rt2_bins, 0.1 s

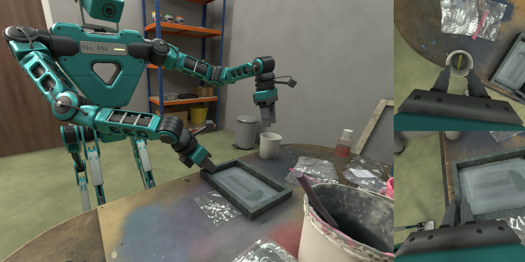R 485 217 28, 0 67 -74, 100 0 0, 13. L 488 490 146, 21 12 -97, 28 -96 -6, 42. Camera 905 -112 344, -79 51 -34, 54 84 2

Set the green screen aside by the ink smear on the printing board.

0 128 128 128 128 128 128 254 125 126 133 135 117 128 120
